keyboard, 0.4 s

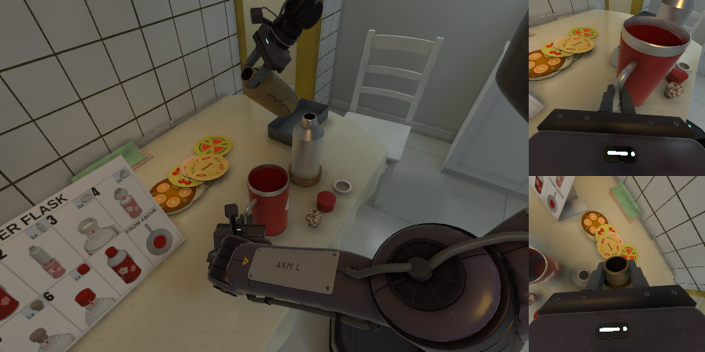R -53 306 706, -64 76 13, -33 -41 85, 42. L -70 562 420, 5 47 88, 100 0 -6, 11. Base. Camera 689, -3 70 72, 100 4 0

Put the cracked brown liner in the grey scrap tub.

R> d29 f71 w62 i11 q1 l11 x10 L> x11
